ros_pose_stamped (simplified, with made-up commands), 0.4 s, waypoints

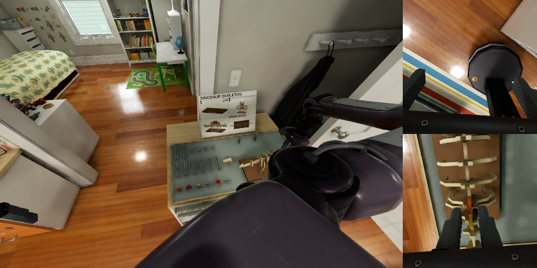R 145 -657 1010, 0 0 -100, 87 -49 0, 20. L 420 275 1220, 0 0 -100, 0 -100 0, 110. Base. Head -40 48. Camera 114 -53 1588, 51 -43 -75, -64 -77 0
right_pose: {position: {x: 0.1448, y: -0.6568, z: 1.0099}, orientation: {x: -0.864, y: -0.504, z: 0.000, w: 0.001}}
right_gripper: {position: 0.0202}
left_pose: {position: {x: 0.4203, y: 0.2750, z: 1.2200}, orientation: {x: -1.000, y: 0.000, z: 0.001, w: 0.001}}
left_gripper: {position: 0.1100}
base: {forward: 0.0000, left: 0.0000, turn_left: 0.000}
head: {pan: -0.697, tilt: 0.838}

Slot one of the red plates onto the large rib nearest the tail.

right_pose: {position: {x: 0.2023, y: -0.5185, z: 0.9905}, orientation: {x: -0.864, y: -0.504, z: 0.000, w: 0.002}}
left_pose: {position: {x: 0.4204, y: 0.2755, z: 1.2199}, orientation: {x: -1.000, y: 0.000, z: 0.000, w: 0.000}}
base: {forward: -0.0001, left: 0.0000, turn_left: 0.000}
head: {pan: -0.696, tilt: 0.839}
